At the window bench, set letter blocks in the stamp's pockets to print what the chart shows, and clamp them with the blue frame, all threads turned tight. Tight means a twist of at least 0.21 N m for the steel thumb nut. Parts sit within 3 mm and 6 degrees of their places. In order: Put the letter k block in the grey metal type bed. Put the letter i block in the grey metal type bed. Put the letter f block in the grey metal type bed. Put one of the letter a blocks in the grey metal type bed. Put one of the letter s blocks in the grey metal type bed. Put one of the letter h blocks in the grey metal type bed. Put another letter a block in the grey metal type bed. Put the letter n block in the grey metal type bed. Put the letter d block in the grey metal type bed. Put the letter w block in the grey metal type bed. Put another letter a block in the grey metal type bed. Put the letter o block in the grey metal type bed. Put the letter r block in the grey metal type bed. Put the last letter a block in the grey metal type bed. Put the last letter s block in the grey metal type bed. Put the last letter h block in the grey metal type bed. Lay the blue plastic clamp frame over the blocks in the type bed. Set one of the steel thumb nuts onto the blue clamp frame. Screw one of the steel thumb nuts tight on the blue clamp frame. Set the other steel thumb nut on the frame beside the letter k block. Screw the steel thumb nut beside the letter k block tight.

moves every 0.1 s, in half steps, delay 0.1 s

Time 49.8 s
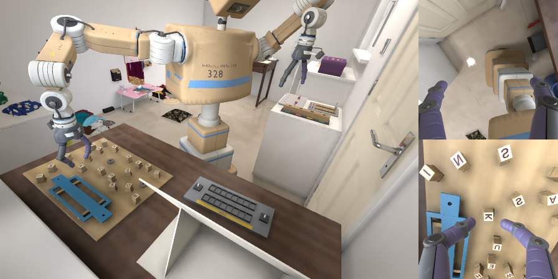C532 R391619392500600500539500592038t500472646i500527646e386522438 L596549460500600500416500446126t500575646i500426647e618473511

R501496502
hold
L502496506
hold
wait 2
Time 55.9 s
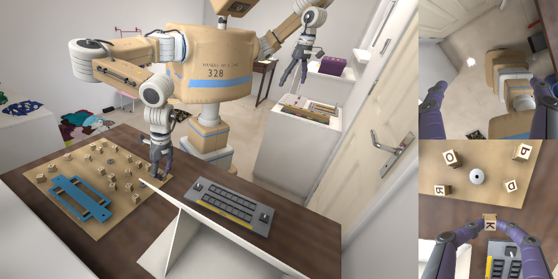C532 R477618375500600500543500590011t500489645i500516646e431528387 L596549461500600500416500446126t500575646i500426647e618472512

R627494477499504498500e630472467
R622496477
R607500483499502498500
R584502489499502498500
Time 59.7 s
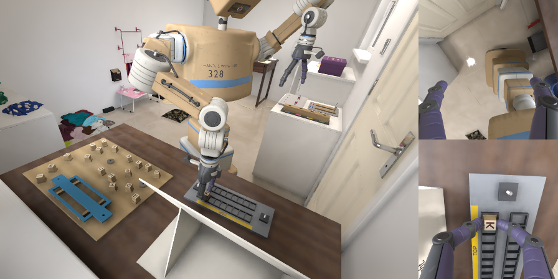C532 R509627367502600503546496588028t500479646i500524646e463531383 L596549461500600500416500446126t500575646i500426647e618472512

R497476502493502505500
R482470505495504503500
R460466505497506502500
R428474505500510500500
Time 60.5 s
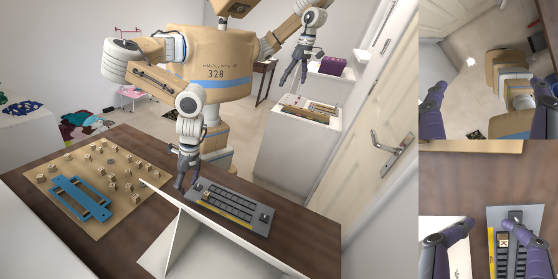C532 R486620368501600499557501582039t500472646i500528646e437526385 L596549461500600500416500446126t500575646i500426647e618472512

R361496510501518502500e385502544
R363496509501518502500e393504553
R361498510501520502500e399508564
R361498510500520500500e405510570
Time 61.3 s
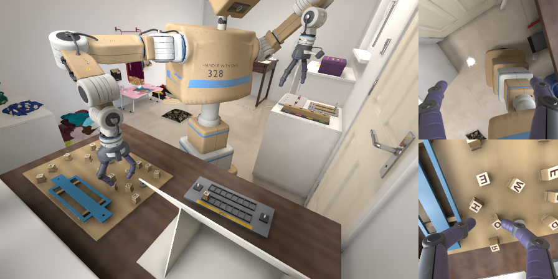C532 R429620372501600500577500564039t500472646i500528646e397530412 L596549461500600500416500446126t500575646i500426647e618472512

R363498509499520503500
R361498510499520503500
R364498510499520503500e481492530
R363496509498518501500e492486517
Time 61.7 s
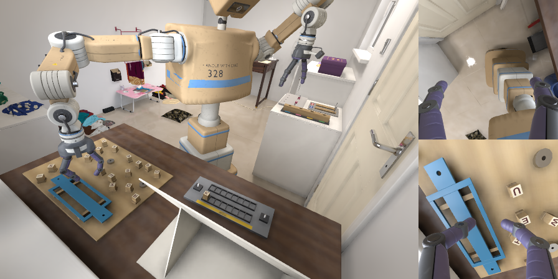C532 R400620374501600500585499553039t500472646i500528646e391530423 L596549461500600500416500446126t500575646i500426647e618472512

R365494507499518503500
R378496506499518503500
R398500507499514503500
R425502503499510503500
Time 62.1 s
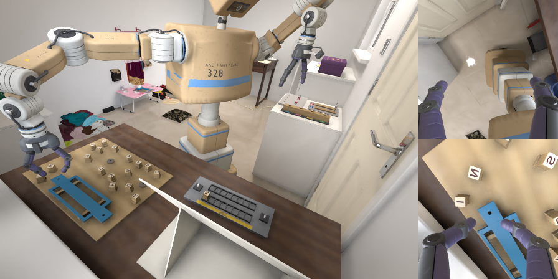C532 R376620376501600501591499543039t500472646i500528646e391529422 L596549461500600500416500446126t500575646i500426647e618472512

R453504503499506503500
R481502501
R496498501 L501498504
hold
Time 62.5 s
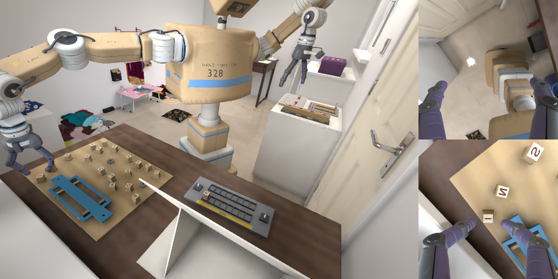C532 R365621376501600500593499538039t500472646i500528646e394530417 L596549461500600500416500446126t500575646i500426647e618472512

hold
R501498502
hold
R502502503
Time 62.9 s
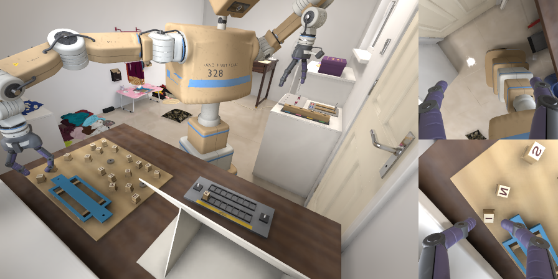C532 R365621376500600500593500538039t500472646i500528646e395530416 L596549461500600500416500446126t500575646i500426647e618472512

R505510504498496501500
R505518504498494501500
R502524503
R501520502
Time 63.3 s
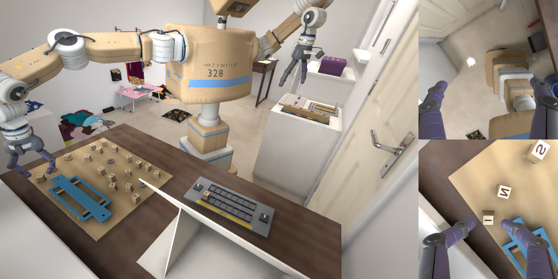C532 R365624376500600500592500540039t500472646i500528646e394530417 L596549461500600500416500446126t500575646i500426647e618472512

R502512503
R502504503
hold
R499496503
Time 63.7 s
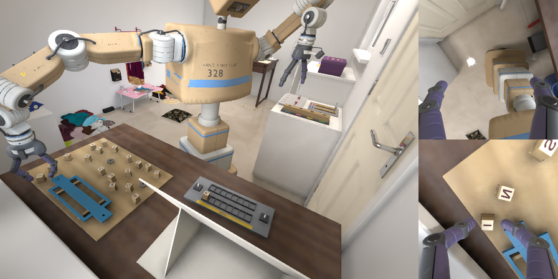C532 R365628376500600500591500540039t500472646i500528646e395531416 L596549461500600500416500446126t500575646i500426647e618472512

hold
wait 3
R504494502
hold
hold
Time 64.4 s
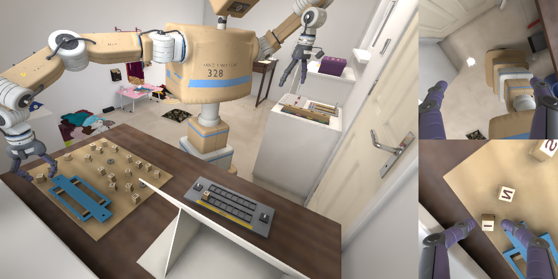C532 R365627376500600500592500540039t500472646i500528646e395531416 L596549461500600500416500446126t500575646i500426647e618472512

hold
Rt500504500i500495500
hold
Rt500504500
Rt500504500i500496500
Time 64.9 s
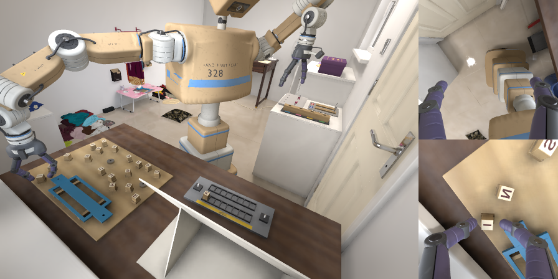C532 R365627376500600500592500540033t500475646i500524646e395531416 L596549461500600500416500446126t500575646i500426647e618472512

Rt500504500i500496500
Rt500504500i500496500
Rt500504500i500496500
Rt500504500i500496500
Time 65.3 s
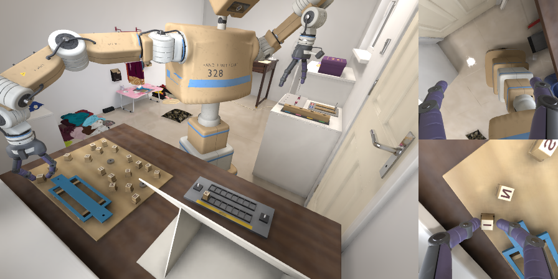C532 R365627376500600500592500540023t500480646i500520646e395531416 L596549461500600500416500446126t500575646i500426647e618472512

Rt500504500i500496500
Rt500504500i500496500
Rt500499500i500499500
Rt500510496i500484493
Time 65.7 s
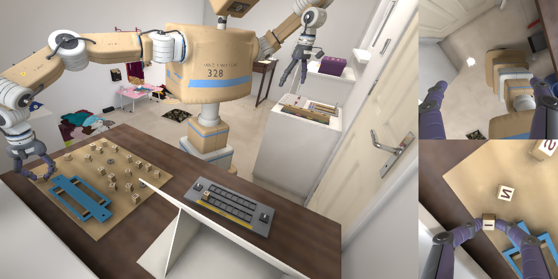C532 R365627376500600500592500540015t500484646i500517647e395531416 L596549461500600500416500446126t500575646i500426647e618472512

Rt500521489i500468482
Rt500530483i500459473
hold
hold
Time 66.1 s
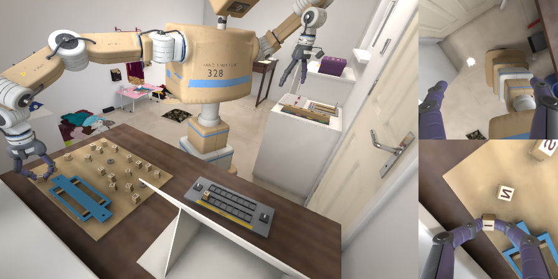C532 R365627376500600500592500540011t500486645i500514645e395531416 L596549461500600500416500446126t500575646i500426647e618472512

hold
R499496503
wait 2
R501496502
hold
R501490502
R501478502
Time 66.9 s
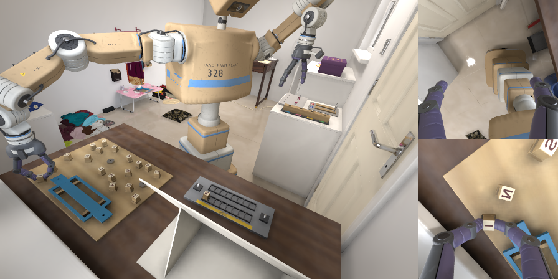C532 R365627376500600500592500540011t500486645i500514645e395531416 L596549461500600500416500446126t500575646i500426647e618472512

R507464503
R517452503500498500500
R538452503502494499500
R565468499502492499500
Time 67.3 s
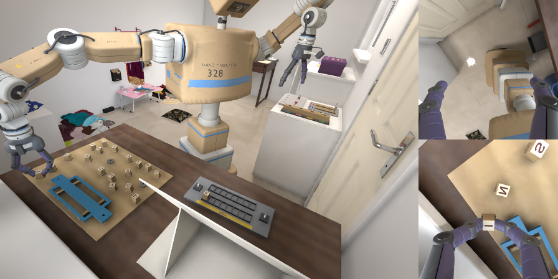C532 R367620376499600499591501541011t500486645i500514645e392529420 L596549461500600500416500446126t500575646i500426647e618472512

R594482496502488499500
R616492496500484500500
R630496496499482498500
R633498497501484497500
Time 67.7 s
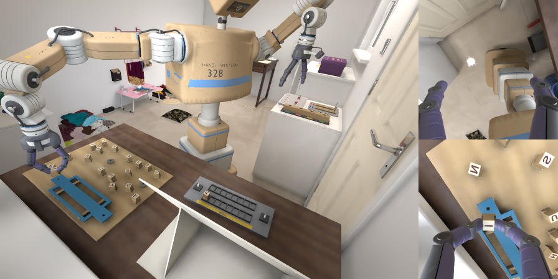C532 R384617374499600500588501548011t500486645i500514645e391528423 L596549461500600500416500446126t500575646i500426647e618472512

R635498495501484497500
R636496494502484499500
R638496493502482499500
R635498495501482497500
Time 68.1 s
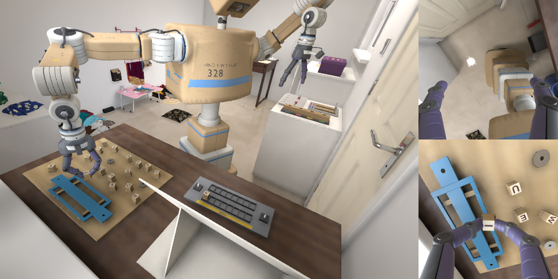C532 R411617372499600499581501558011t500486645i500514645e393528418 L596549461500600500416500446126t500575646i500426647e618472512

R635498495501482497500
R635498495501482497500
R636496494502482499500
R636496494502482499500
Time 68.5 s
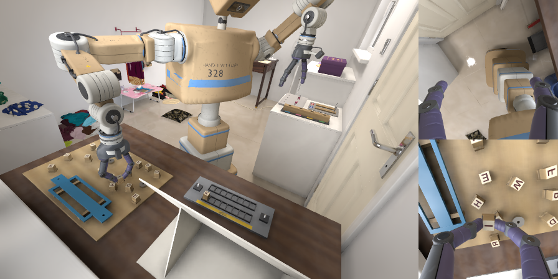C532 R443617370500600500572501569011t500486645i500514645e408530401 L596549461500600500416500446126t500575646i500426647e618472512

R636496494501484497500e596498432
R635498495499484498500e609478436
R634496494499482498500e617468445
R629494494500482500500e625470453
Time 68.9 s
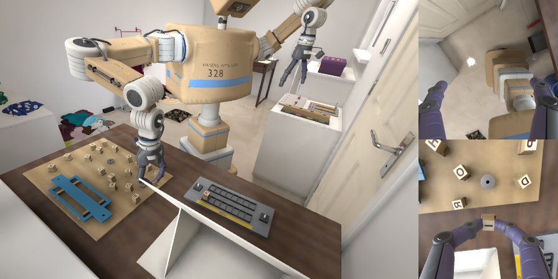C532 R468618368500600500564500577011t500486645i500514645e424529390 L596549461500600500416500446126t500575646i500426647e618472512

R631494493500484500500e630482467
R634496494499484498500e631492479
R626498497499484498500e623504492
R611500497499484498500e612506501
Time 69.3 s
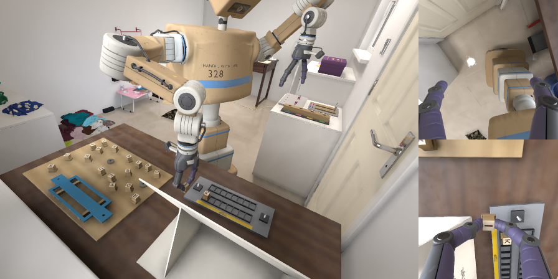C532 R498617366500600500553500585011t500486645i500514645e456525382 L596549461500600500416500446126t500575646i500426647e618472512

R585502498499488498500
R559504498499492498500
R530504501
hold
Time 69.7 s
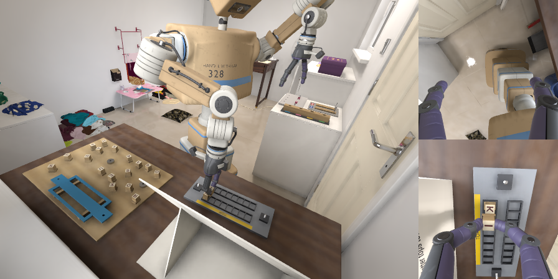C532 R514618365500600501546500589011t500486645i500514645e470526383 L596549461500600500416500446126t500575646i500426647e618472512

R501498502
hold
hold
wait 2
R495498503
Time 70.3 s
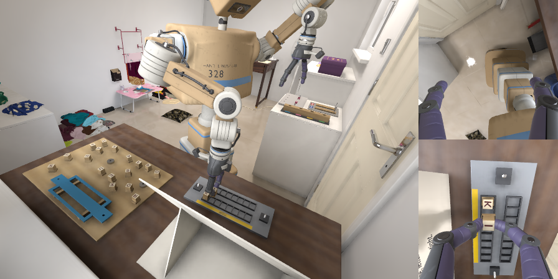C532 R515619365500600500546500589011t500486645i500514645e470526384 L596549461500600500416500446126t500575646i500426647e618472512

hold
hold
hold
R497508499
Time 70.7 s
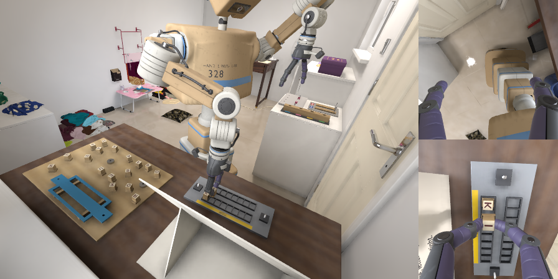C532 R515619365500600500546500589011t500486645i500514645e469526383 L596549461500600500416500446126t500575646i500426647e618472512

R497518499
R498522501502500499500
R499520503
R498514501
